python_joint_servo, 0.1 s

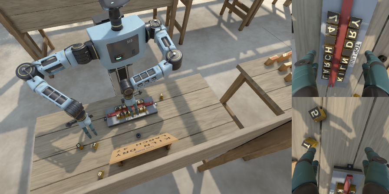R joints 103 95 -119 125 -100 77 31, 343 -382 943, 0 1 -100, -100 0 0, 112, tips 19 -66 131, 19 66 131, -19 66 131, -19 -66 131. L joints 85 -1 -101 93 -96 80 96, 344 -100 944, 0 0 -100, 100 1 0, 112, tips 19 66 131, 19 -66 131, -19 -66 131, -19 66 131. Torso joints 761. Base. Camera 815 -229 1791, -48 25 -84, 48 88 -1
right.servo_j([1.794, 1.659, -2.076, 2.184, -1.751, 1.347, 0.547])
right.gripper.move(0.112)
right.move_thumb(0.019, -0.066, 0.131)
right.move_index(0.019, 0.066, 0.131)
right.move_middle(-0.019, 0.066, 0.131)
right.move_ring(-0.019, -0.066, 0.131)
left.servo_j([1.488, -0.020, -1.757, 1.631, -1.669, 1.389, 1.679])
left.gripper.move(0.112)
left.move_thumb(0.019, 0.066, 0.131)
left.move_index(0.019, -0.066, 0.131)
left.move_middle(-0.019, -0.066, 0.131)
left.move_ring(-0.019, 0.066, 0.131)
torso.move(0.761)
base.move(0.000, 0.000, 0.000)

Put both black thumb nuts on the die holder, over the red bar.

right.servo_j([1.794, 1.657, -2.077, 2.183, -1.751, 1.347, 0.548])
left.servo_j([1.488, -0.020, -1.757, 1.631, -1.669, 1.389, 1.678])
base.move(-0.005, -0.053, 0.046)
